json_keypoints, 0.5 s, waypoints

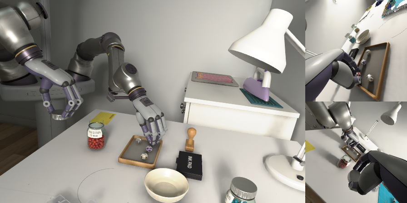R 702 -142 140, 0 0 -100, 64 77 0, 40, tips 18 25 136, 25 80 138, 6 83 138, -14 76 133. L 810 122 26, 17 17 -97, -98 2 -17, 11, tips 16 -38 136, 24 -66 138, 6 -65 138, -13 -60 134. Camera 1306 -309 374, -73 61 -31, 62 78 9
{"right": {"points": [702.1, -142.2, 259.8, 682.5, -165.0, 139.9, 720.6, -119.1, 139.8], "thumb": [17.6, 25.4, 136.4], "index": [25.1, 80.0, 138.0], "middle": [5.5, 83.0, 137.8], "ring": [-14.0, 76.1, 133.3]}, "left": {"points": [789.2, 101.6, 142.1, 794.8, 122.2, 23.0, 825.5, 121.6, 28.4], "thumb": [16.1, -37.6, 136.2], "index": [23.7, -65.8, 138.0], "middle": [5.5, -64.8, 138.3], "ring": [-12.5, -59.7, 133.6]}}

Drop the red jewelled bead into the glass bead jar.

{"right": {"points": [702.1, -142.2, 259.8, 687.2, -159.4, 139.8, 716.1, -124.7, 139.8], "thumb": [21.4, 58.6, 125.3], "index": [23.1, 59.7, 132.8], "middle": [5.5, 70.4, 133.7], "ring": [-14.2, 76.0, 133.3]}, "left": {"points": [788.3, 99.9, 161.2, 799.3, 120.5, 43.0, 819.0, 120.1, 46.5], "thumb": [16.6, -47.4, 133.4], "index": [22.7, -58.1, 136.0], "middle": [5.5, -59.1, 136.3], "ring": [-12.6, -58.7, 133.6]}}
